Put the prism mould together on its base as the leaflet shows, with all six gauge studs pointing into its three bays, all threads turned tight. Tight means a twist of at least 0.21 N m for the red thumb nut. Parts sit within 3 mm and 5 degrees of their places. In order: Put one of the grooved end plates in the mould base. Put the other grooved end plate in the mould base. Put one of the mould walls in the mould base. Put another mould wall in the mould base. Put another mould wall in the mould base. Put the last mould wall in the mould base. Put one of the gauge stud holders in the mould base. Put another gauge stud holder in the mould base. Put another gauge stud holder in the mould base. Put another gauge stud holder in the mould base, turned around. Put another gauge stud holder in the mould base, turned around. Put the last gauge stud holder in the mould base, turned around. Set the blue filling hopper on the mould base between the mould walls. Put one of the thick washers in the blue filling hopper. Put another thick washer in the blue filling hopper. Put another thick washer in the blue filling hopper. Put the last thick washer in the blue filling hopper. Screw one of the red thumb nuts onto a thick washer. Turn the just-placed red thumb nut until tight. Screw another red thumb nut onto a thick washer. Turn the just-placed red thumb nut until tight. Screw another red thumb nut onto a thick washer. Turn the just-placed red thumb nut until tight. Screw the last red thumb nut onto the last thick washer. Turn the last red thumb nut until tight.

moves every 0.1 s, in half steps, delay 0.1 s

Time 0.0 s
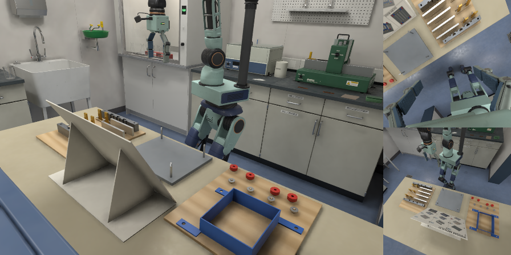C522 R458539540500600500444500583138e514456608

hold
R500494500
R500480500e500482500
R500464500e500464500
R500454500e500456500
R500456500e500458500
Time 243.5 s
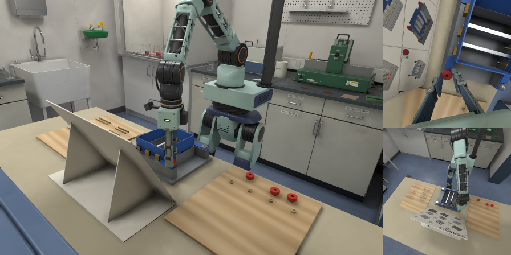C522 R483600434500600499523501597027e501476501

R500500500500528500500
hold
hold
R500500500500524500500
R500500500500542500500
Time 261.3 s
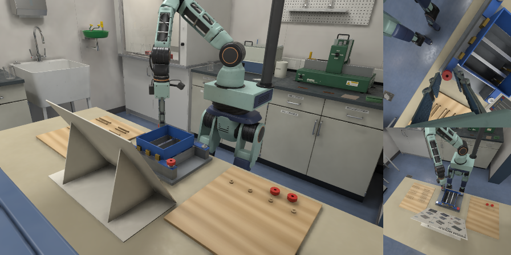C522 R466600507500600500527500404039e475475575

hold
hold
R500502500500516500480e498500499
R500502500500536500500
R500500500500564500500
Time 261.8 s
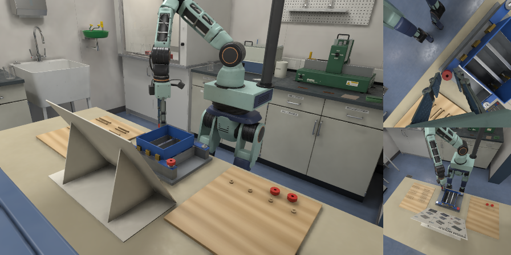C522 R466600507500600500522500402035e475475575

R500498500500586500500
R500498500500600500500e518474473
R500498500500604500500
R502498501500606500500
R502498501500604500500
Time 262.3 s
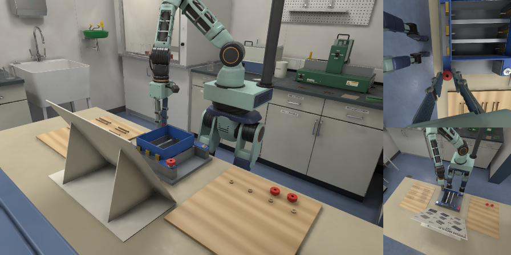C522 R466600507499600500432499427028e480467566

R502498501500578500500
R502498501500550500500e510492488
R502498501500536500500
R502498501500534500500
R503498503500534500500
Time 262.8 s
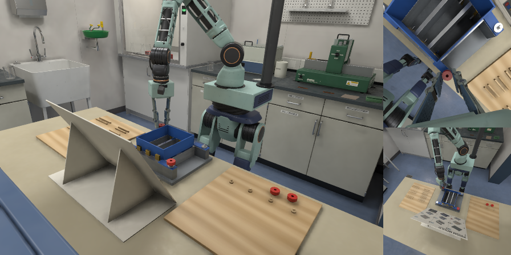C522 R466600506500600500405499468028e484464562

R503498503500540500500
R503498503500566500500
R503498503501592498500
R503500503501604498500e520484470
R503500503501606498500
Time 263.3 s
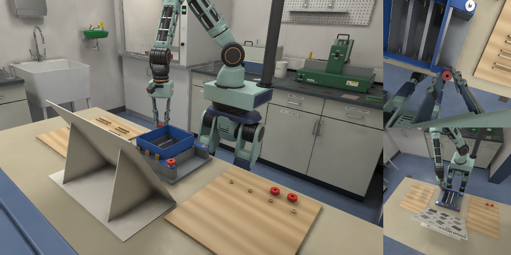C522 R465600506500600499405500531028e488460555

R503500503501606498500
R505500504501606498500e522488471
R506500502501606498500
R506500502501608498500
R504500501501604498500
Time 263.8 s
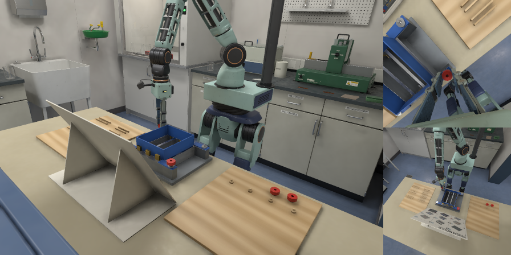C522 R465600507499600500476500597028e494457546

R504500501500608500500e515492476
R504500501500608500500
R504500501498608499500
R504500501498604499500
R504500501500604500500
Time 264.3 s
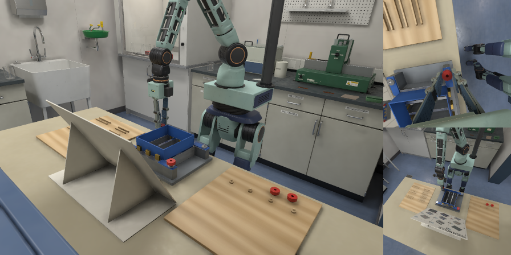C522 R465600507499600500571501570028e499455539

R503500500500606500500
R503500500500604500500
R503500500500596500500e514498480
R503500500500582500500
R503500500500546500500
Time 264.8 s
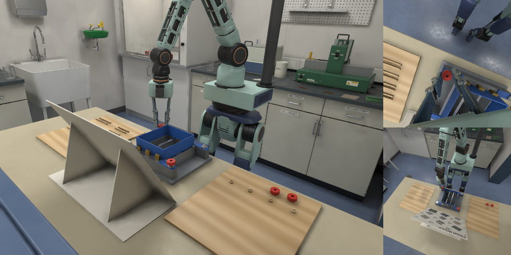C522 R465600507499600500598500482028e503455532

hold
hold
R503498500500484500510
R503498500500464500500
R503500500500436500500
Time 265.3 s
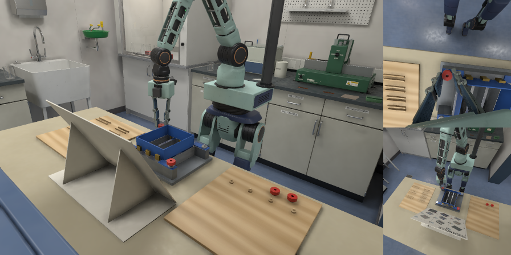C522 R466600507499600500597500477031e504455532

R500500500500412500500
R497500500500400500500
R500500500500394500500e478504531
R500500500500396500500
R500500500500394500500
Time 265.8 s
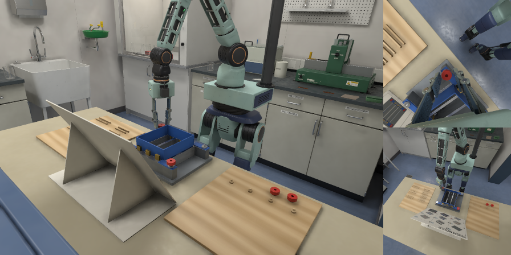C522 R466600507499600500580501560038e499455539

R500500500500392500500
R500500500500394500500
R500500500501392498500
R500500500501394498500e474512533
R498500499498394499500
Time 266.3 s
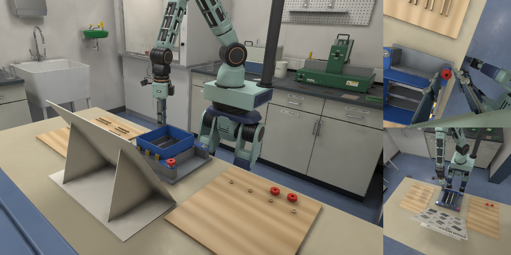C522 R466600507500600500490500599038e494457547

R499500502498394499500
R500502500500394500500
R501502498500394500500
R501500498500394500500e474516536
R499500502500394500500
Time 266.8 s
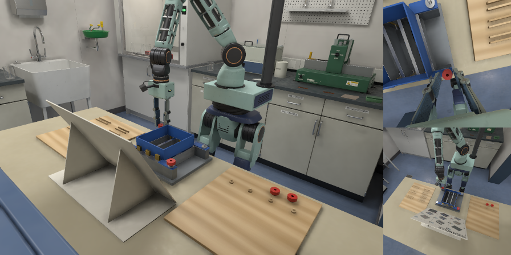C522 R466600507500600500406500534038e487460556

R500500500500394500500
R500500500500394500500
R502500501500394500500e476524537
R500500500500394500500
R500500500500392500500
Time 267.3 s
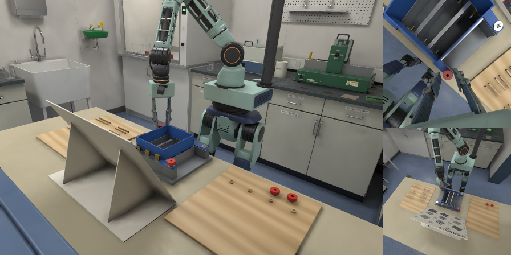C522 R466600507500600500416500445038e481466565

R501500498500396500500e476530534
R500502500500394500500
R499502502500394500500
R500500500500402500500
R501500498500420500500e483526525
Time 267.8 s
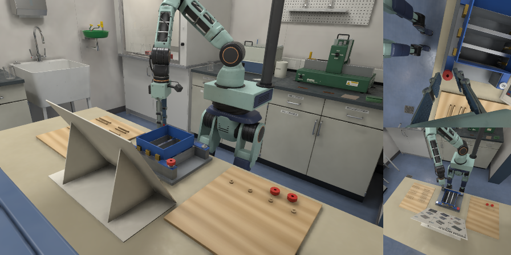C522 R466600507499600500501500400038e475474574

R500500500500454500500
hold
R500500500500498500500
hold
hold
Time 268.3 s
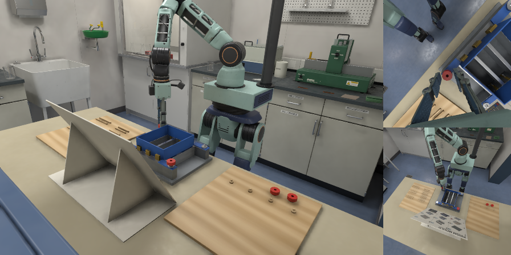C522 R466600507499600500530500405038e474476576

R500500500500516500480
R500500500500536500500
R501500498500562500500
R501500498500586500500
R500500500500600500500e519474474
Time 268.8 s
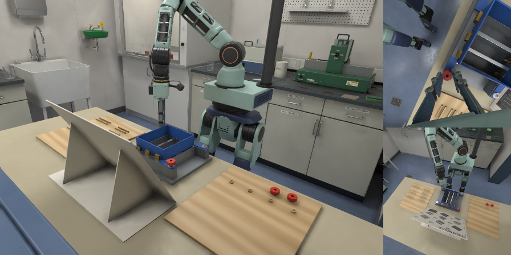C522 R466600507499600500476500403028e477472571

R500500500500604500500
R500500500500608500500
R502500501500604500500
R500500503500578500500e515482479
R500500503500550500500
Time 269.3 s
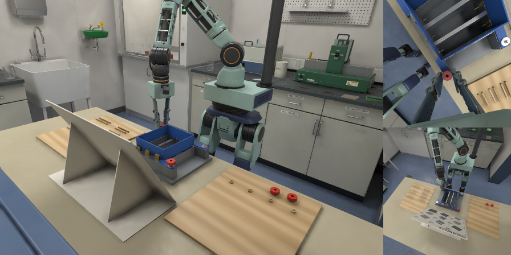C522 R466600506500600500412500452028e482465564

R500500503500538500500
R503500503500534500500
R503500503500534500500
R503500503503540500500
R503500503503566500500
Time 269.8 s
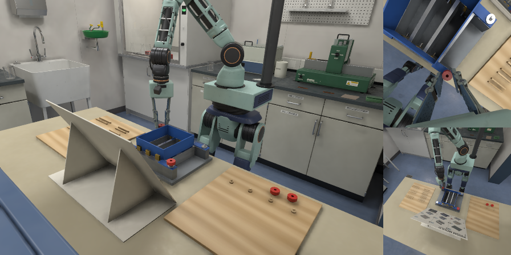C522 R465600506500600500401499487028e484463560

R503500503500592500500e518486476
R503500503500604500500
R503500503501606498500
R505500504501608498500
R505500504501608498500
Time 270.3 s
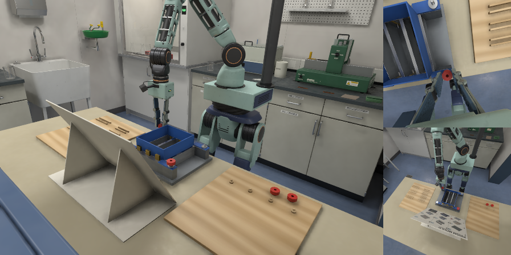C522 R465600506499600499432500574028e490459552

R506500502501606498500
R506500502501606498500e517492475
R506500502500604500500
R506500502500606500500
R504500501498606499500
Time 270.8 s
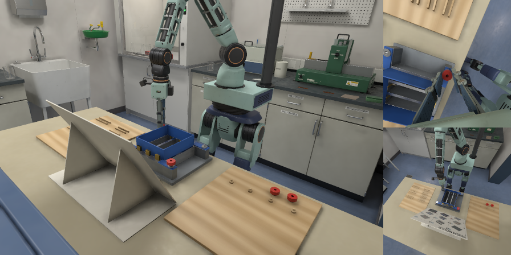C522 R465600507499600500537500593028e496456543

R504500501498608499500
R506500500500606500500
R506500500500608500500e517496475
R504500498500604500500
R504500498500600500500
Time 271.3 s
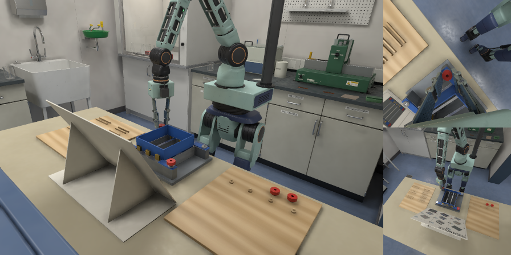C522 R465600507499600499598501518028e501455536

R504500498500572500500
R503500500500542500500
R503500500500530500500
R501500498500526500500
R501500498500526500500
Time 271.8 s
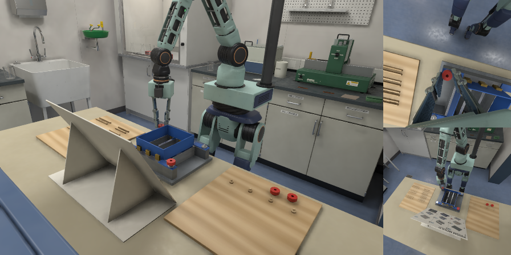C522 R466600507499600500598501481028e503455532

R501500498500524500500
R501500498500514500500
hold
hold
R501500498500484500510
